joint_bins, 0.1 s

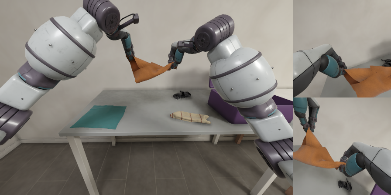R joints 107 30 -29 107 35 -84 29, 882 -143 1138, 53 12 -84, 82 18 55, 0, tips 22 53 151, 30 71 154, 6 67 152. L joints 124 31 -47 99 39 -87 56, 902 86 1186, 46 -19 -86, -89 -10 -45, 0, tips 20 -49 154, 33 -60 154, 5 -62 155. Torso joints 233. Base. Head 0 24. Camera 285 0 1213, 91 0 -41, 0 -100 0

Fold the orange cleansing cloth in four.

127 128 128 129 126 128 129 0 128 128 128 128 128 128 128 128 128 129 128 127 128 127 128 126 1 128 128 128 128 128 128 128 128 128 128 128 128 128 128 128
